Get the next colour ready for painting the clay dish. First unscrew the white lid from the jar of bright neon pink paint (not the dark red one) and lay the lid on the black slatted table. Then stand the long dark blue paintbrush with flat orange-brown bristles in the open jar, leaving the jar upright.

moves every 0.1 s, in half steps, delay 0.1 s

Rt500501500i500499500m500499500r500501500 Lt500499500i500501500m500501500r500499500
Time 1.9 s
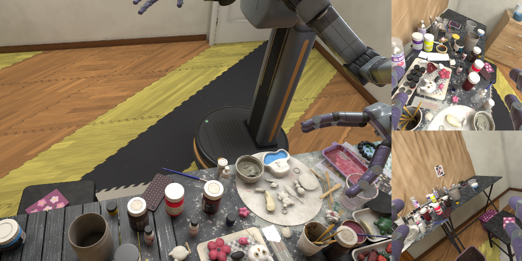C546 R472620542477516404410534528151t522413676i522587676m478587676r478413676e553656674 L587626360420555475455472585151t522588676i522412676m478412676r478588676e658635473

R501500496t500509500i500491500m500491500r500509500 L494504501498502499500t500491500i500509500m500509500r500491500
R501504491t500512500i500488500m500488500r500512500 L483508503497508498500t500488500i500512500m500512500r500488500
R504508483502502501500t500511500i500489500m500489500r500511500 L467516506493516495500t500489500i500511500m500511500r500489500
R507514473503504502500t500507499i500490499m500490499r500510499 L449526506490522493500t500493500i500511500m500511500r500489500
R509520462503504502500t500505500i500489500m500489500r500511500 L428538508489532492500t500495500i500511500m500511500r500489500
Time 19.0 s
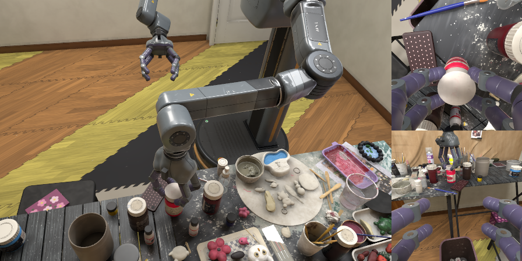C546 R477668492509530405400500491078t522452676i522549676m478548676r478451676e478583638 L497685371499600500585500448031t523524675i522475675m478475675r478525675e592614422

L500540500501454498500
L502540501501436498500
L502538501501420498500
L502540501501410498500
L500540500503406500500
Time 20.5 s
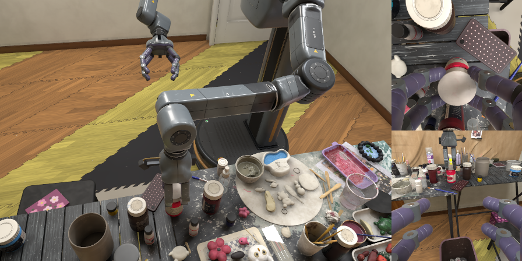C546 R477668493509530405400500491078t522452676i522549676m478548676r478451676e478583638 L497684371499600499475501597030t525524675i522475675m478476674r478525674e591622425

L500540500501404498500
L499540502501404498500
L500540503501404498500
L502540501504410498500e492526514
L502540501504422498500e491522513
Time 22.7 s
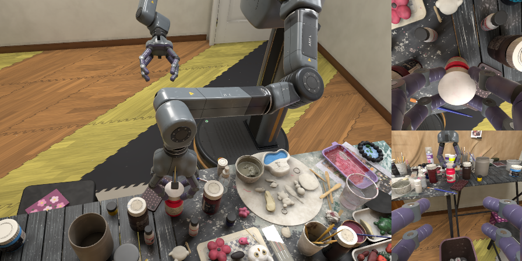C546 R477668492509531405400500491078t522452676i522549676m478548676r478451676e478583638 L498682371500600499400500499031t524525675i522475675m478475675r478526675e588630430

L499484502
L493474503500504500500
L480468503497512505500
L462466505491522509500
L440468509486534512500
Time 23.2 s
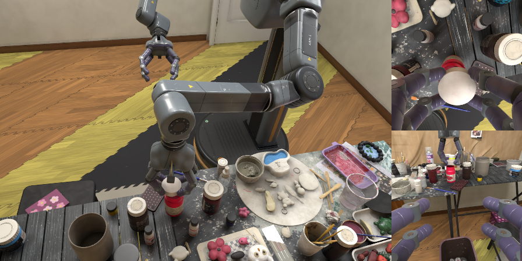C546 R477668492509531405400500491078t522452676i522549676m478548676r478451676e478583638 L494676371497600497400497505031t524525675i522475675m478475675r478526675e587629429

L419476511480544515500t498476490i500535484m500535484r500465485
L404484511474552516500t498473488i500539481m500539481r500461482e478494499
L397488511471556514500t498470486i500543478m500543478r500457478
L395496507469558513500t498468485i500545476m500545476r500455477
L394508504470558508500
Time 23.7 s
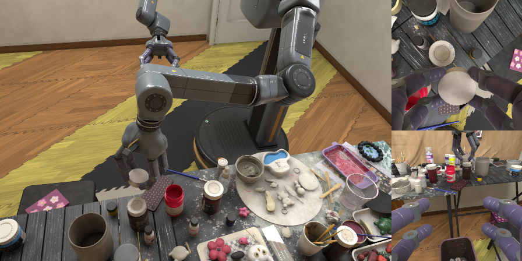C546 R477668492509531405400500491078t522452676i522549676m478548676r478451676e478583638 L469670373480596481414493551031t524524675i522475675m478476675r478526675e580628429

L396522498472556502500
L401536491474554499500
L409546487476552496500
L423554485477544491500
L440558485481534489500
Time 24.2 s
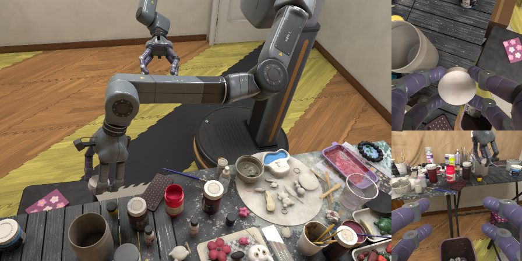C546 R477668492509531405400500491078t522452676i522549676m478548676r478451676e478583638 L445677371470592473447508584030t525524675i522475675m478476675r478526675e562628434

L459564486484526489500
L478566487485516490500
L492566490487506491500
L501558491490502493500
L503550495492502494500
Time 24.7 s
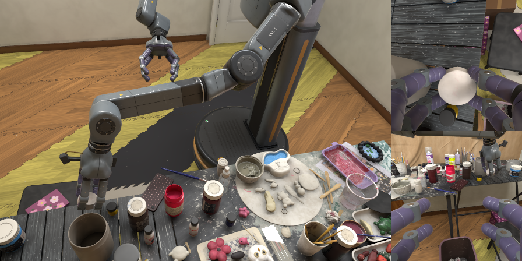C546 R477668492509531405400500491078t522452676i522549676m478548676r478451676e478583638 L434695367475591466468526591030t525524675i522475675m478476675r478526675e545627443

L502538497
L501526498497500498500
L501514498t497474488i500539481m500538481r500462482
L502508501t497478491i500533486m500532486r500468486
L502504501
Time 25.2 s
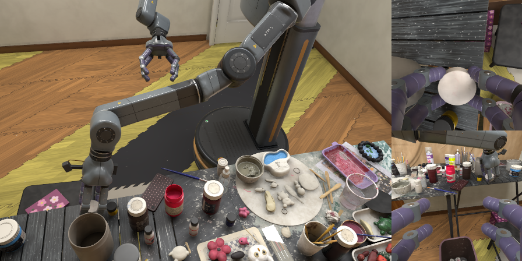C546 R477668492509531405400500491078t522452676i522549676m478548676r478451676e478583638 L435703366477590463470530591031t524524675i522475675m478476675r478526675e541627447

Lt498475489i500537482m500537482r500463483
Lt498471487i500541479m500541479r500459480
Lt498468485i500545476m500545476r500455477
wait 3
R500500503
hold
hold
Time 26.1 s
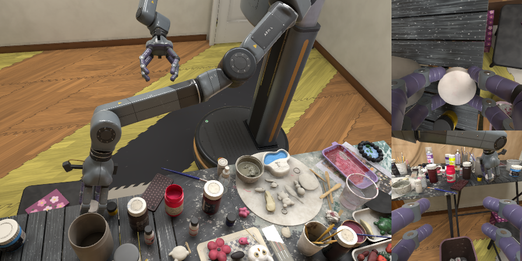C546 R477668492509531405400500491078t522452676i522549676m478548676r478451676e478583638 L435703366477590463470530591030t525524675i522475675m478476675r478526675e541628447

hold
Lt499484494i500525491m500524491r500476491
Lt500501500i500501500m500501500r500499500
Lt500501500i500499500m500499500r500501500
Lt500503500i500498500m500498500r500502500
Lt499504500i500498499m500498499r500504500
Lt499508500i500494500m500493500r500509501
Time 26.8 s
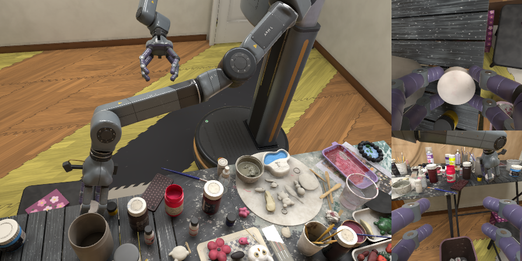C546 R477668492509531405400500491078t522452676i522549676m478548676r478451676e478583638 L435703366477590463470530590037t525526675i522471676m478472676r478527674e541628447

Lt498508501i500492500m500491500r500512502
Li500492500r500514502
Li500497500m500497500r500515502
R500500500 Lt499501500r500515502
L500504503t499501500i500501500r500515503
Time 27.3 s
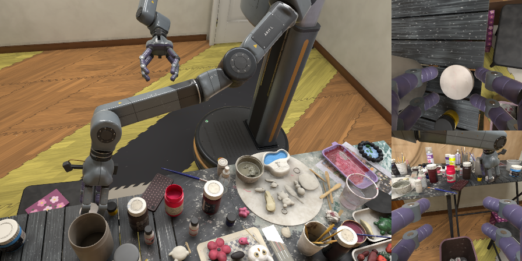C546 R477668492509531405400500491078t522452676i522549676m478548676r478451676e478583638 L435702366477590463470530590054t523535676i522462676m478463675r478531674e541627447

L500496503i500501500r500515503
L503480507500502500500r500514503e521500481
L504460515502508501500e542502468
L508442527503514502500r500497500e556504461
L511432540503520502500r500491499
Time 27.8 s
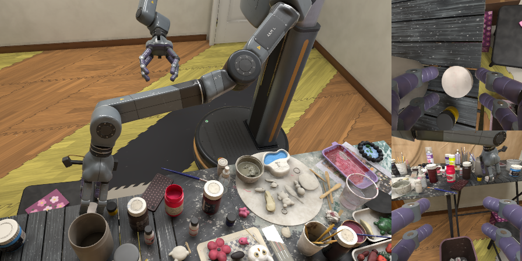C546 R477669492509531405400500491078t522452676i522549676m478548676r478451676e478583638 L435698368476590464472530591054t522536676i522463676m478463675r478547677e546628443

L511438540503520502500r500490498
L508456530503516502500r500494499
L503476517502510501500
L501492506
hold
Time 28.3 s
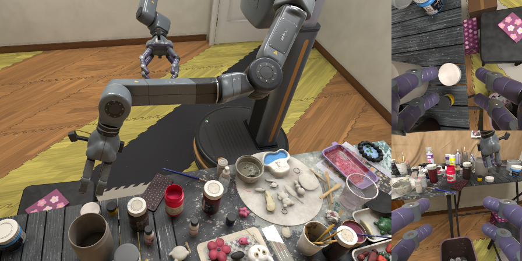C546 R477668492509531405400500491078t522452676i522549676m478548676r478451676e478583638 L437684377469590469486528595054t522536676i522463676m478463675r478537676e559628436

hold
hold
Lt500503501i500498501m500498501r500502501
Lt500515504i500486504m500485504r500514504
Lt500532504i500468504m500467504r500532504
Lt500539500i500458500m500457500r500542499
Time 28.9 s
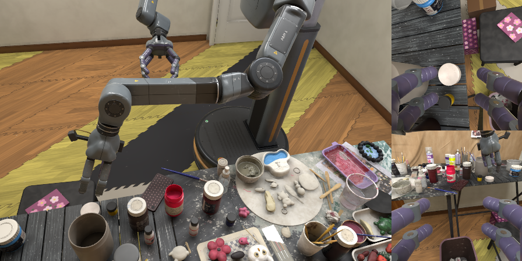C546 R477668492509531405400500491078t522452676i522549676m478548676r478451676e478583638 L437684377469590469486527595064t522542678i522459678m478459677r478541678e559628436

Lt500531497i500465496m500465496r500535496
Lt500520496
Lt500511497
Li500497499r500503499
hold
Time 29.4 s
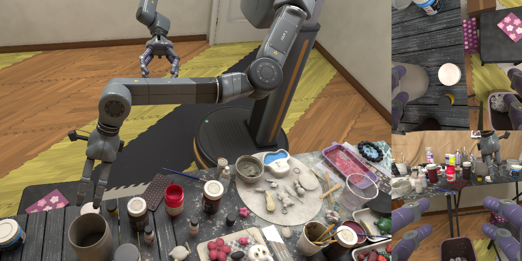C546 R477668492509531405400500491078t522452676i522549676m478548676r478451676e478583638 L437684377469590469486527595151t522587676i522414676m478413676r478586677e559628436

Lt500499500
L502500501501500498500t500486500i500508500m500509500r500492500
L502500504505498493500i500512500m500512500r500488500
L506500509509496487500t500489500i500511500m500512500r500489500
L514498515514494480500t500494500i500510500m500511500r500490500
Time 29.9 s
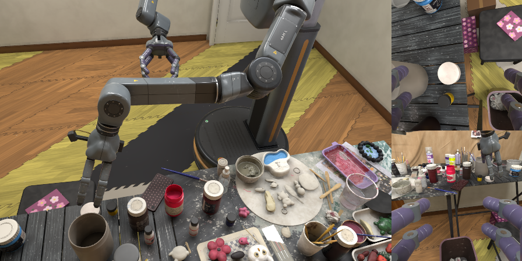C546 R477668492509531405400500491078t522452676i522549676m478548676r478451676e478583638 L438684377470591470486527595143t522580676i522418677m478419676r478582677e557628436

L522498521519492477500t500495500i500511500m500511500r500489500
L530498526522492472500t500495500i500511500m500512500r500489500
L540498530525494471500t500494500i500511500m500511500r500490500
L548498536527496475500t500493500i500511500m500512500r500489500
L557500540529500484500t500492500i500511500m500512500r500489500
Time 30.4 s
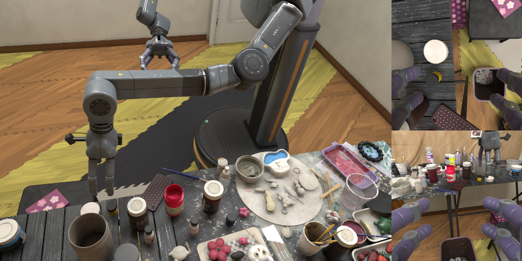C546 R477668492509531405400500491078t522452676i522549676m478548676r478451676e478583638 L445684383493599487484512598112t522568676i522437676m478439676r478563676e547623440

L567500540529504493500t500491500i500511500m500512500r500489500
L574502537527506504500t500491500i500511498m500512494r500489499e592514457
L577506537522508511500t500491500i500512492m500512488r500488493e620502447
L575508536518510515500t500491500i500512485m500513481r500488486e628482446
L569510534516510519500t500490498i500512483m500511486r500488482e627462452
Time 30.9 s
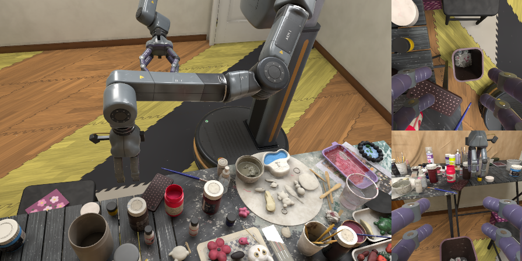C546 R477668492509531405400500491078t522452676i522549676m478548676r478451676e478583638 L463685395496599510489490599079t522554676i522456673m478459670r478545674e565625432

L569514531512512518500t500488490i500510488m500510492r500490487e617452462
R500500500 L570516529505514513500t500488484i500510494m500510498r500490493e603446472
L570518525499518509500t500489483i500509498m500512499r500490498e589436477
L570520522495522504500t500490490i500512500m500505500r500488500
L568522521492526501500t500492496i500505500m500505500r500495500
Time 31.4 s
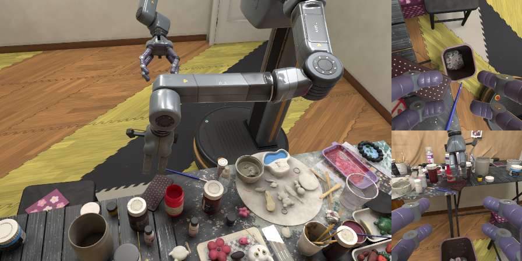C546 R477668492509531405400500491078t522452676i522549676m478548676r478451676e478583638 L482689403485597516503484599042t522535660i522473656m478477656r478527656e596612422

L562524516490526500500t500493499i500505500m500503500r500495500
L554530511488524499500t500493500i500503500r500497500
L538532505489520502500
L526532501489516505500t500495500
L517530500492512504500t500495500
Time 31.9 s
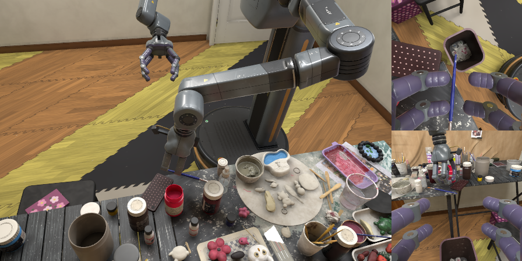C546 R477668492509531405400500491078t522452676i522549676m478548676r478451676e478583638 L497697406486599509525495597022t522523656i522482656m478482656r478518656e605592419

L510524500495508504500t500498499i500503499m500503499r500496499
L506516499498504503500t500495497i500509495m500509496r500491495
L501510498t500499500i500499500m500500501r500501500
L500504500i500497501
Lm500495502r500505502
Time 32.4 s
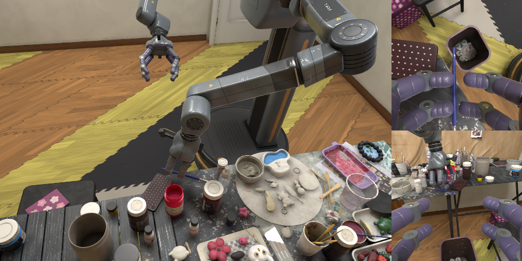C546 R477668492509531405400500491078t522452676i522549676m478548676r478451676e478583638 L500703406484599506532500595011t522517655i522487654m478487654r478513654e606589419

Lr500502501
hold
L500500500
L498504499
L497508498502498501500
L497510498
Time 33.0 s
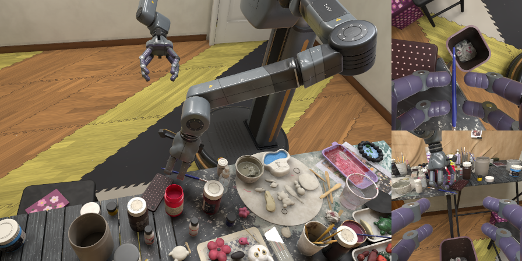C546 R477668492509531405400500491078t522452676i522549676m478548676r478451676e478583638 L500703406484599506532500595016t522518656i522483656m478482656r478518656e606590419

L496510499500498500500
L496510499
L497510498
L497510498499498502500
L498510499
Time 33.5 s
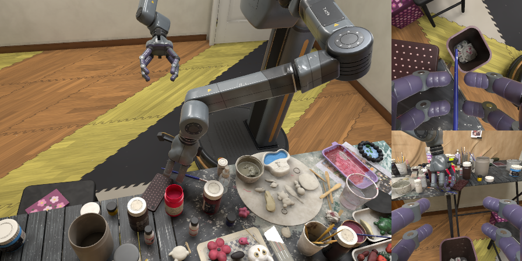C546 R477668492509531405400500491078t522452676i522549676m478548676r478451676e478583638 L498706405484598506530499595016t522518656i522483656m478482656r478518656e606594420

L500510500
L500508500
L500508500
L500508500
L500510500
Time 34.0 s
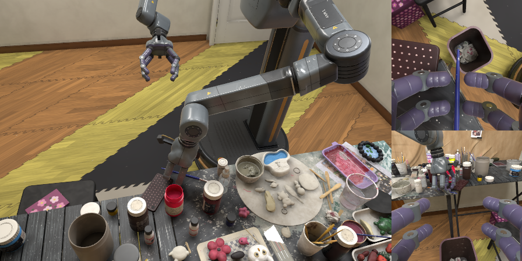C546 R477668492509531405400500491078t522452676i522549676m478548676r478451676e478583638 L498709405483598505530500596016t522518656i522483656m478482656r478518656e605597420

L500508500
L500508500
L500508500
L500500500
Lm500500501
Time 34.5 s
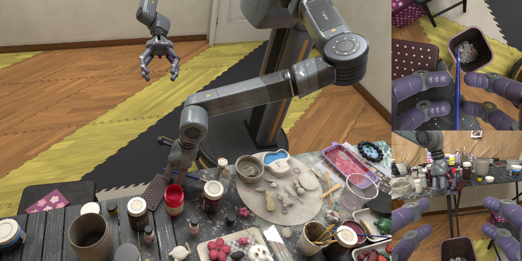C546 R477668492509531405400500491078t522452676i522549676m478548676r478451676e478583638 L498710405483598505530500596016t522518656i522483656m478482655r478518655e605599420

hold
hold
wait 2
Lt500496499i500503500m500503500r500497500
Lt500495500i500505500m500505500r500495500
Lt500495500m500505500
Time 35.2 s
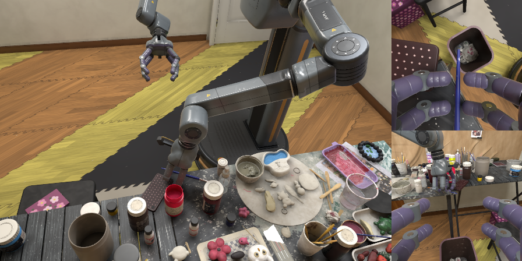C546 R477668492509531405400500491078t522452676i522549676m478548676r478451676e478583638 L498710405483598505530500596013t522516656i522484656m478484656r478516656e605598420

Lt500496500i500505500m500505500r500495500
Lt500497500i500505500m500505500r500495500
Lt500497500i500505500m500505500r500495500
Lt500496500i500505500m500499500r500501500
L500500500t500496500m500499500r500501500
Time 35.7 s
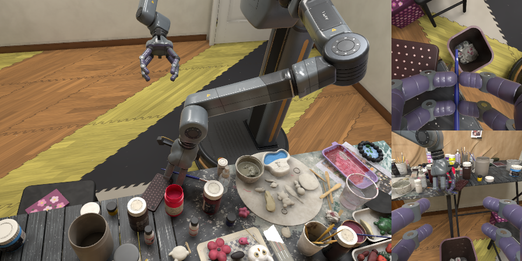C546 R477668492509531405400500491078t522452676i522549676m478548676r478451676e478583638 L498710405483598505530500596000t522510656i522492656m478490656r478511656e605598420

Lt500500499i500501499m500502499r500498499
Lt500500498i500502498m500504498r500496498
hold
Lt500499499i500503499m500504499r500496499
Li500502499
hold
L500498500i500502499m500504498r500496498
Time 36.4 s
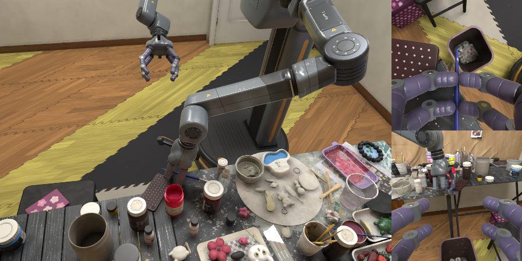C546 R477668492509531405400500491078t522452676i522549676m478548676r478451676e478583638 L498710405483598505530500596000t522509655i522493655m478490656r478511656e605598420

L500496500
L499492502
L496486499500498500500
L482472497498498499500
L466456496498500496500
